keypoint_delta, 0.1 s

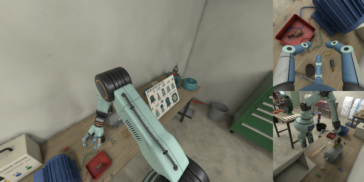R -294 712 328, -36 80 -48, -81 -1 59, 46, tips 0 -31 146, 27 15 146, -27 16 147. Base. Camera 826, 0 62 78, 100 0 0

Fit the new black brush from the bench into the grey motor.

R467497518513506504528527531t500500500i500500500m500500500 B500500500
